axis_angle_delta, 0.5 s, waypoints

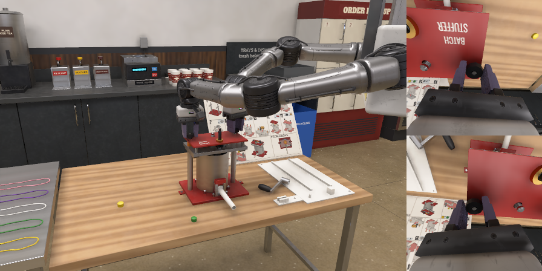R 537 126 253, 0 0 -100, 48 88 0, 32. L 672 260 253, 0 0 -100, 79 61 0, 32. Base. Camera 160 1262 631, 39 -86 -33, -91 -42 1

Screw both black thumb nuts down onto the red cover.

right position: 0.1 0.0 0.0; rotation: 0.01 0.00 -1.00 58.9; gripper: 2.7
left position: 0.0 0.2 -0.1; rotation: 0.00 0.00 -1.00 58.9; gripper: 2.7
base: 0.0 0.0 0.0
